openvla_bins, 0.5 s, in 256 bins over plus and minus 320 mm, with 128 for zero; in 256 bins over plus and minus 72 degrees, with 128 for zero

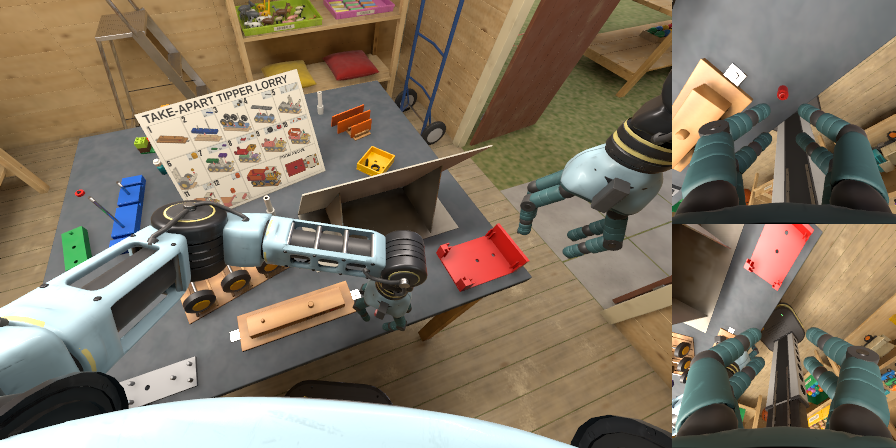R 311 9 403, -5 61 79, 80 50 -33, 46, tips 19 -31 131, 19 31 131, -19 31 131, -19 -31 131. L 92 190 595, -4 62 78, 91 35 -23, 28, tips 19 22 131, 19 -22 131, -19 -22 131, -19 22 131. Base. Head 4 56. Camera 1467, 0 -56 -83

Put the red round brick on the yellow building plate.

128 128 128 128 128 128 105 128 128 128 128 128 128 128 128 128 128 128 128 127 136 140 129 129 127 64 128 128 128 128 128 128 128 128 128 128 128 128 128 128 128 128 128
